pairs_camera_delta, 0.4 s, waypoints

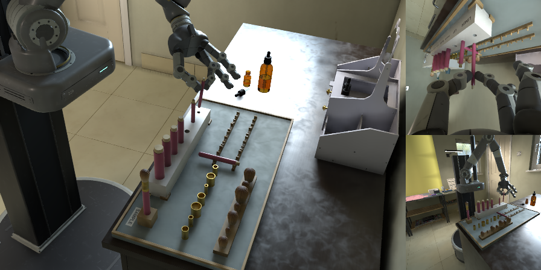R -5 -144 1277, 30 92 -27, 92 -20 35, 2, tips 0 -14 175, 30 94 176, 0 12 178, -30 95 177. Base. Camera 865, 3 -77 -64

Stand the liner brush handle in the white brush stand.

position x=-9 y=+3 z=+14 rotation rx=-5.4 ry=+4.9 rz=-1.9 grip=-2 thumb thumb_x=+0 thumb_y=+14 thumb_z=-6 index index_x=+0 index_y=+1 index_z=+0 middle middle_x=+0 middle_y=-20 middle_z=-10 ring ring_x=+0 ring_y=+1 ring_z=+0 | base forward=+0 left=+0 turn_left=+0.0
